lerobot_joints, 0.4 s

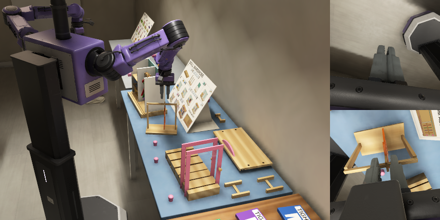R joints 134 46 26 118 -58 -62 35, 437 -263 203, 0 -1 -100, 53 -85 1, 20. L joints 152 72 32 112 -41 -105 -146, 444 370 348, 0 0 -100, -50 -87 0, 4. Torso joints 828. Base. Camera -804 -1130 962, 72 50 -49, 58 -82 1
{"right_j1.pos": 133.7, "right_j2.pos": 46.2, "right_j3.pos": 25.5, "right_j4.pos": 118.0, "right_j5.pos": -57.9, "right_j6.pos": -62.1, "right_j7.pos": 34.9, "right_grip.pos": 22, "left_j1.pos": 152.4, "left_j2.pos": 71.9, "left_j3.pos": 32.1, "left_j4.pos": 111.9, "left_j5.pos": -40.6, "left_j6.pos": -105.3, "left_j7.pos": -145.9, "left_grip.pos": 5, "t1.pos": 828.3, "forward.pos": 0.0, "left.pos": 0.0, "turn_left.pos": 0.0}

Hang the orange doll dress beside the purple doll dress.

{"right_j1.pos": 128.1, "right_j2.pos": 44.6, "right_j3.pos": 25.6, "right_j4.pos": 115.4, "right_j5.pos": -60.8, "right_j6.pos": -57.6, "right_j7.pos": 33.9, "right_grip.pos": 22, "left_j1.pos": 152.4, "left_j2.pos": 71.8, "left_j3.pos": 32.1, "left_j4.pos": 112.0, "left_j5.pos": -40.7, "left_j6.pos": -105.2, "left_j7.pos": -145.9, "left_grip.pos": 8, "t1.pos": 828.3, "forward.pos": 0.0, "left.pos": 0.0, "turn_left.pos": 0.0}
